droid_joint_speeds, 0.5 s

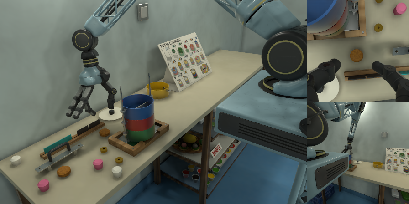R joints 9 51 39 95 -26 55 -46, 680 235 131, -21 7 -97, 10 99 5, 63, tips 0 -47 176, 30 125 157, 0 39 178, -30 125 157. Torso joints 557. Base. Camera -72 759 592, 59 -67 -45, -76 -64 -4

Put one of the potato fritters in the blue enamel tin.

[-0.04, 0.08, -0.05, -0.02, -0.05, -0.05, -0.01, 0.66, 0.000, 0.007, -0.001, 0.000, -0.003, 0.003, 0.000, -0.015, -0.003, 0.000, -0.004, 0.001, 0.000, 0.000, 0.000, 0.000]
